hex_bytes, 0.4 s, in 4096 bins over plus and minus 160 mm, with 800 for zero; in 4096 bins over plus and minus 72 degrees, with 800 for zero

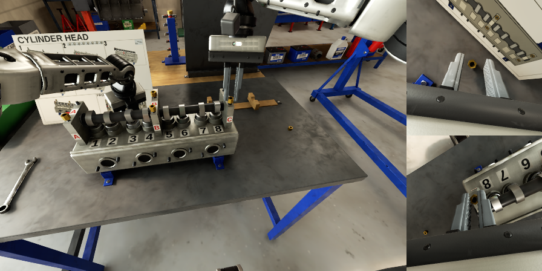R 66 222 346, -2 94 -34, -100 1 9, 12. L -270 397 494, -22 94 27, 77 0 64, 32. Base. Head -9 46. Camera 434, 0 72 69, 100 0 0

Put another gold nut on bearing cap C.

7ED80082978880294AFFF800800800800800800B5E800800800800800
